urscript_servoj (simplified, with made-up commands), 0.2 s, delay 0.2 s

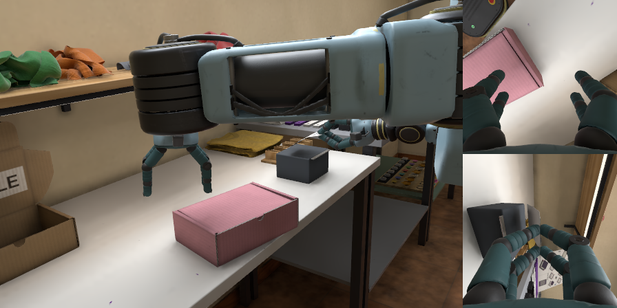R joints -36 31 14 131 6 -18 27, 477 -337 145, 98 3 -18, 18 1 98, 0, tips 19 -5 130, 19 6 130, -19 6 130, -19 -6 130. L joints 87 30 -89 79 84 -90 -83, 554 151 145, 4 5 -100, 67 74 6, 97, tips 19 57 131, 19 -57 131, -19 -57 131, -19 57 131. Torso joints 697. Base. Camera 7 653 428, 60 -74 -30, -79 -62 -5
right: servoj([-0.6321, 0.5352, 0.2470, 2.2781, 0.1088, -0.3068, 0.4677])
right: rq_move(255)
right: set_thumb([0.019, -0.005, 0.130])
right: set_index([0.019, 0.006, 0.130])
right: set_middle([-0.019, 0.006, 0.130])
right: set_ring([-0.019, -0.006, 0.130])
left: servoj([1.5147, 0.5253, -1.5476, 1.3724, 1.4589, -1.5647, -1.4559])
left: rq_move(33)
left: set_thumb([0.019, 0.057, 0.131])
left: set_index([0.019, -0.057, 0.131])
left: set_middle([-0.019, -0.057, 0.131])
left: set_ring([-0.019, 0.057, 0.131])
set_torso([0.697])
set_base([0.000, 0.000, 0.0000])

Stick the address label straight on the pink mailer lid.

right: servoj([-0.7070, 0.9770, 0.1577, 2.3727, 0.3099, -0.1832, 0.4856])
right: rq_move(254)
right: set_thumb([0.019, 0.003, 0.126])
right: set_index([0.019, -0.008, 0.123])
right: set_middle([-0.019, -0.009, 0.123])
right: set_ring([-0.019, 0.008, 0.123])
left: servoj([1.5162, 0.5227, -1.5495, 1.3668, 1.4542, -1.5656, -1.4470])
left: set_thumb([0.019, 0.056, 0.131])
left: set_index([0.019, -0.056, 0.132])
set_base([0.000, 0.000, 0.0002])
